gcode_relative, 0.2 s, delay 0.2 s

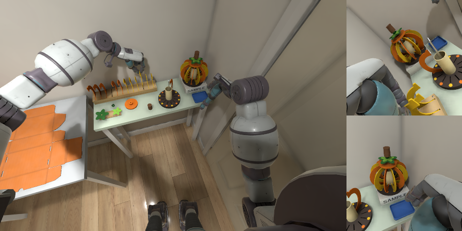R 537 -196 211, 12 46 -88, 88 -46 -12, 119, tips 21 -14 152, 30 130 154, 6 130 155. L 783 153 168, 16 -4 -99, -29 95 -9, 0, tips 21 -50 152, 25 -68 154, 9 -56 78. Base. Camera 115 -4 758, 51 -3 -86, -6 -100 0

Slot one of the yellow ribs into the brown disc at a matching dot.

T2 G91 G1 X-36.4 Y-19.5 Z-2.6 A-0.6 B0.4 C0.9 S0.0
